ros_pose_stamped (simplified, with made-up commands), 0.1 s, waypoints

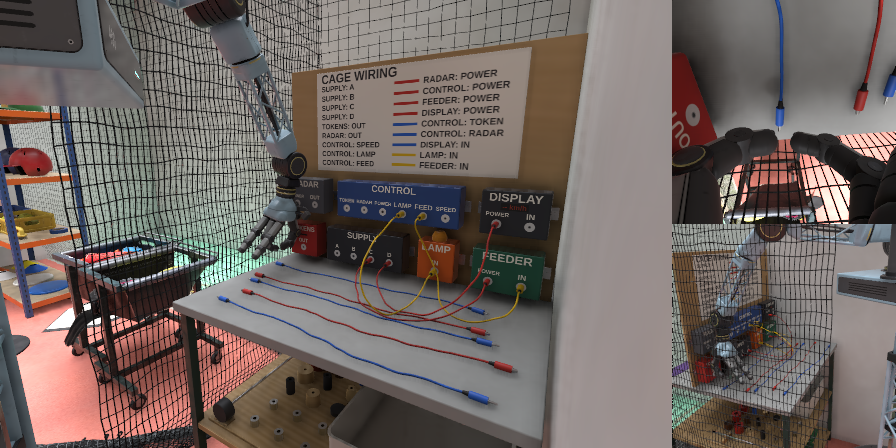R 488 615 58, -13 9 -99, -87 -50 7, 12, tips 0 -19 158, 30 125 157, 0 17 160, -30 125 157. Base. Camera 228 -479 390, 38 90 -22, 92 -39 0
pose: {position: {x: 0.4878, y: 0.6146, z: 0.0576}, orientation: {x: -0.861, y: 0.502, z: 0.078, w: 0.007}}
gripper: {position: 0.0119}
thumb: {thumb_x: 0.0000, thumb_y: -0.0186, thumb_z: 0.1580}
index: {index_x: 0.0303, index_y: 0.1250, index_z: 0.1568}
middle: {middle_x: 0.0000, middle_y: 0.0166, middle_z: 0.1601}
ring: {ring_x: -0.0303, ring_y: 0.1252, ring_z: 0.1565}
base: {forward: 0.0000, left: 0.0000, turn_left: 0.000}

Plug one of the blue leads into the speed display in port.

pose: {position: {x: 0.4886, y: 0.6143, z: 0.0564}, orientation: {x: -0.857, y: 0.509, z: 0.077, w: 0.009}}
gripper: {position: 0.0127}
thumb: {thumb_x: 0.0000, thumb_y: -0.0196, thumb_z: 0.1580}
index: {index_x: 0.0303, index_y: 0.1251, index_z: 0.1567}
middle: {middle_x: 0.0000, middle_y: 0.0175, middle_z: 0.1601}
ring: {ring_x: -0.0303, ring_y: 0.1261, ring_z: 0.1556}
